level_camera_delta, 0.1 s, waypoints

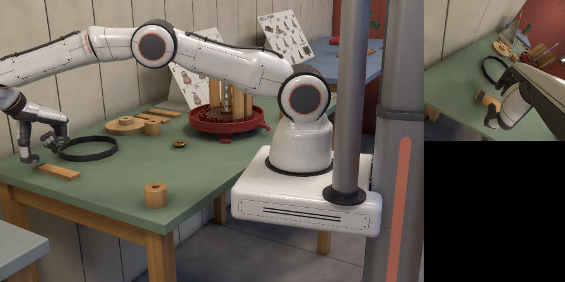R -479 504 1285, 3 100 3, 52 -4 85, 29, tips 24 32 155, 23 101 156, 8 62 105, -14 57 94, -31 56 84. Base. Camera 1302, -1 34 94, 100 3 0

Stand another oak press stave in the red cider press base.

R500522499499503500501i500500500m500500500r500500500l501500499 B499499500
